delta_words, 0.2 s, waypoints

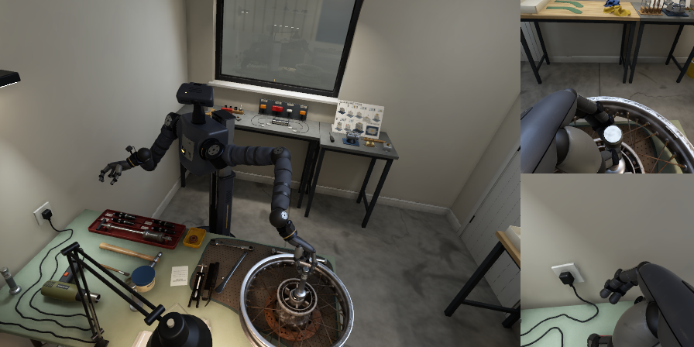R -682 903 1207, -27 57 -77, -94 0 33, 47, tips 15 16 124, 24 77 125, 6 78 125, -10 40 66, -21 39 60. L 262 878 712, 4 79 -61, -100 -2 -9, 14, tips 15 -32 124, 24 -61 125, 8 -61 125, -10 -43 56, -22 -42 51. Base. Camera 1157, 6 54 84, 99 -11 0

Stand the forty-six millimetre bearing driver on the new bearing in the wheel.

R right 0t500500500i500500500r500500500l500500500 L up 1 away 1 tipaway 0 close 13t504472488i497515493m498515492r500500500l500500500
